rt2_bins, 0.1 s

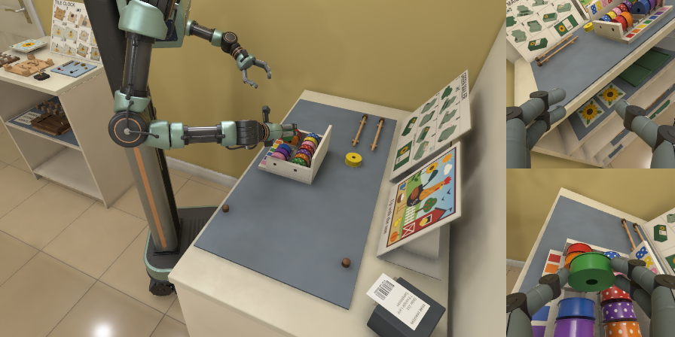R 426 -171 125, 60 65 -46, 80 -44 41, 47, tips 0 -32 145, 12 30 146, -12 34 147. L 385 238 121, 57 -67 -47, -81 -40 -43, 56, tips 0 37 146, 12 -36 147, -12 -36 147. Base. Camera 246 -1112 782, 6 75 -66, 100 -8 0

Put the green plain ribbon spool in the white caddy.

0 128 128 119 130 128 128 189 128 128 128 128 128 128 128 128 128 128 128 128 128 128 128 143 128 128 128 128 128 128 128 128 128 128 128 128
